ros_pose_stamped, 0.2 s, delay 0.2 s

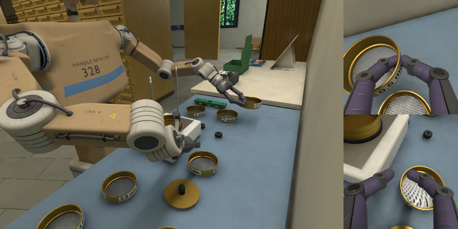R 476 -126 99, -2 82 -57, 100 6 5, 18, tips 0 -18 146, 0 17 146. L 652 231 109, 78 -36 -52, -47 -88 -9, 0, tips 0 5 145, 0 -7 146. Base. Camera 617 -617 461, -31 84 -44, 95 32 -6
right_pose: {position: {x: 0.4758, y: -0.1262, z: 0.0986}, orientation: {x: -0.600, y: -0.652, z: -0.334, w: 0.321}}
right_gripper: {position: 0.0182}
right_thumb: {thumb_x: 0.0000, thumb_y: -0.0178, thumb_z: 0.1459}
right_index: {index_x: 0.0000, index_y: 0.0170, index_z: 0.1465}
left_pose: {position: {x: 0.6516, y: 0.2311, z: 0.1090}, orientation: {x: 0.839, y: -0.231, z: 0.485, w: 0.082}}
left_gripper: {position: 0.0000}
left_thumb: {thumb_x: 0.0000, thumb_y: 0.0054, thumb_z: 0.1446}
left_index: {index_x: 0.0000, index_y: -0.0065, index_z: 0.1458}
base: {forward: 0.0000, left: 0.0000, turn_left: 0.000}

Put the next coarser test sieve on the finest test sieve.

right_pose: {position: {x: 0.4816, y: -0.1215, z: 0.0740}, orientation: {x: -0.587, y: -0.664, z: -0.341, w: 0.314}}
right_gripper: {position: 0.0185}
right_index: {index_x: 0.0000, index_y: 0.0174, index_z: 0.1464}
left_pose: {position: {x: 0.6511, y: 0.2311, z: 0.1096}, orientation: {x: 0.839, y: -0.231, z: 0.486, w: 0.082}}
left_thumb: {thumb_x: 0.0000, thumb_y: -0.0201, thumb_z: 0.1278}
left_index: {index_x: 0.0000, index_y: 0.0324, index_z: 0.1169}
base: {forward: 0.0000, left: -0.0002, turn_left: 0.001}
